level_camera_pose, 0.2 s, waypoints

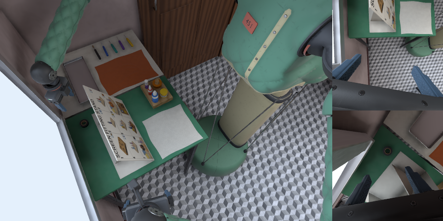R -459 829 507, 1 100 0, 18 0 98, 74. L -57 699 73, -10 91 39, 97 0 25, 110. Base. Camera 1880, 0 87 48, 100 0 0
R385707377501600500518500598074 L486675268490591539597500525110 B500500500

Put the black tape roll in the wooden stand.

R385721377500600500518500598074
